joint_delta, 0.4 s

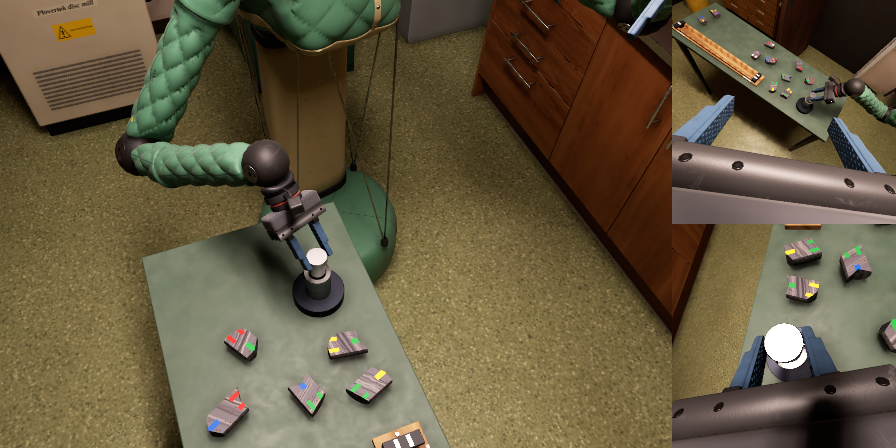R joints -3 36 4 134 -145 82 12, 627 -369 147, 65 13 -75, 20 -98 0, 41. L joints 72 28 -33 107 -88 89 -3, 742 35 623, 19 -76 -62, -96 -26 3, 110. Torso joints 803. Camera 1204 -659 1125, -51 30 -80, 50 87 0

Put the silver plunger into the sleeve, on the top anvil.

R491497499496494488496492
